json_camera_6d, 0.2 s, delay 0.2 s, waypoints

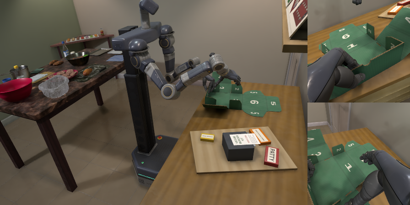R 437 -115 1304, 2 61 79, 97 -21 13, 96, tips 15 -19 119, 21 110 122, 4 111 123, -12 111 119, -28 108 99. L 384 -79 1513, 0 99 11, -86 -5 51, 0, tips 18 -40 124, 22 -52 126, 4 -50 123, -12 -48 120, -27 -47 108. Base. Camera 752, -11 -87 -48
{"right": {"position": [0.437, -0.115, 1.304], "rotation": [-0.247, -0.763, 0.597, 0.969, -0.208, 0.135], "gripper": 0.096, "thumb": [0.015, -0.019, 0.119], "index": [0.021, 0.110, 0.122], "middle": [0.004, 0.111, 0.123], "ring": [-0.012, 0.111, 0.119], "little": [-0.028, 0.108, 0.099]}, "left": {"position": [0.384, -0.079, 1.513], "rotation": [-0.508, 0.096, -0.856, -0.861, -0.053, 0.506], "gripper": 0.000, "thumb": [0.018, -0.040, 0.124], "index": [0.022, -0.052, 0.126], "middle": [0.004, -0.050, 0.123], "ring": [-0.012, -0.048, 0.120], "little": [-0.027, -0.047, 0.108]}, "base": [0.000, 0.000, 0.000]}

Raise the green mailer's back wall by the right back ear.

{"right": {"position": [0.455, -0.105, 1.305], "rotation": [-0.112, -0.836, 0.537, 0.994, -0.092, 0.065], "gripper": 0.096, "thumb": [0.015, -0.012, 0.121], "index": [0.021, 0.103, 0.124], "middle": [0.004, 0.107, 0.124], "ring": [-0.012, 0.110, 0.120], "little": [-0.028, 0.108, 0.100]}, "left": {"position": [0.385, -0.067, 1.519], "rotation": [-0.505, 0.106, -0.857, -0.863, -0.073, 0.499], "gripper": 0.000, "thumb": [0.022, -0.079, 0.099], "index": [0.018, -0.024, 0.112], "middle": [0.005, -0.042, 0.118], "ring": [-0.012, -0.045, 0.119], "little": [-0.027, -0.047, 0.109]}, "base": [0.000, 0.000, 0.000]}
